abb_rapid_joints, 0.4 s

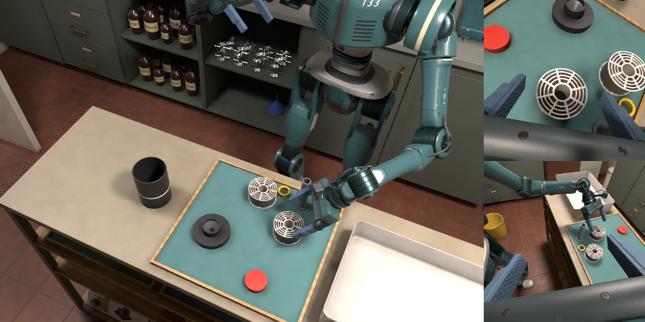R joints 41 53 4 131 -64 89 -27, 323 -169 1274, 18 82 -54, 97 -5 25, 110. L joints 34 25 -26 82 -118 68 -39, 586 144 944, 39 -58 -71, -83 -56 0, 100. Torso joints 489. Base. Camera 1188 380 1932, -53 -36 -77, -57 82 1
T_ROB_R: MoveAbsJ [41.1,52.9,3.7,131.4,-64.0,88.9,-26.7], vmax, fine, tool0;
T_ROB_R: g_MoveTo 110.0;
T_ROB_L: MoveAbsJ [33.8,25.4,-25.9,81.7,-117.9,67.6,-38.5], vmax, fine, tool0;
T_ROB_L: g_MoveTo 100.0;
Set_torso [489.1];
Set_base [0.0,0.0,0.0];

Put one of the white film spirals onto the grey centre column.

T_ROB_L: MoveAbsJ [33.5,22.7,-27.5,75.9,-118.6,63.3,-42.0], vmax, fine, tool0;
